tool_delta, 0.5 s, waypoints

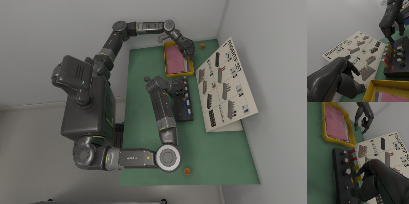R 27 746 416, 18 97 -15, 68 -1 73, 22, tips 15 21 124, 15 73 125, 6 43 74, -10 40 66, -22 39 59. L 115 732 657, 31 87 -39, -55 50 67, 14, tips 15 -26 124, 15 -68 126, 6 -43 74, -10 -40 66, -21 -39 60. Base. Camera 846, -13 89 45, 99 14 0

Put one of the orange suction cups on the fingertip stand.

R381345525490479474500t500500500i500500500m500500500r500500499l500500500 L500500500500500500501t500500500i500501500m500500500r500500499l500500500 B500500500
